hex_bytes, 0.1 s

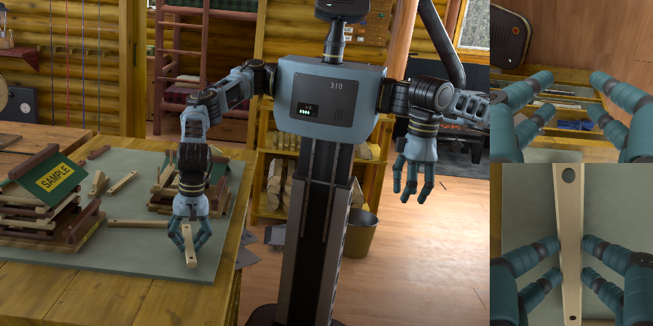R -88 591 1053, 0 100 0, -99 0 -17, 16, tips 18 -17 129, 19 16 129, -19 16 130, -19 -16 130. L 393 394 995, 0 100 0, 2 0 -100, 32, tips 19 24 131, 19 -24 131, -19 -24 131, -19 24 131. Base. Camera 629, 3 34 94, 100 -8 0

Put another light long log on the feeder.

78F7F06EA7FF7FC81AFCE800800800800800800800800800800800800800800800800800800B6F800800800800800800800800800800800800800800800
